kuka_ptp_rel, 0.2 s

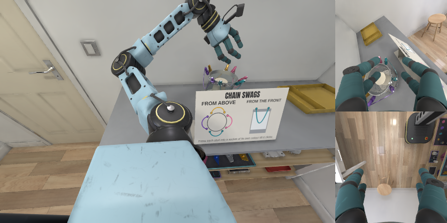R joints 17 135 -7 88 133 -103 -96, 328 -486 360, 0 0 -100, 0 100 0, 112, tips 19 -66 131, 19 66 131, -19 66 131, -19 -66 131. L joints 87 122 -53 105 -58 76 -136, 350 532 358, 76 -16 -63, -44 -84 -32, 45, tips 19 31 131, 19 -30 131, -19 -31 131, -19 31 131. Torso joints 674. Base. Head 86 46. Camera 57 81 515, 5 69 -72, 100 -7 0

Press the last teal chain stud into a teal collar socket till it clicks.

R: PTP_REL {A1 -0.04, A2 0.01, A3 0.02, A4 -0.05, A5 0.01, A6 -0.02, A7 -0.02}
L: PTP_REL {A1 -2.84, A2 2.13, A3 7.69, A4 -0.49, A5 -1.21, A6 10.06, A7 2.41}
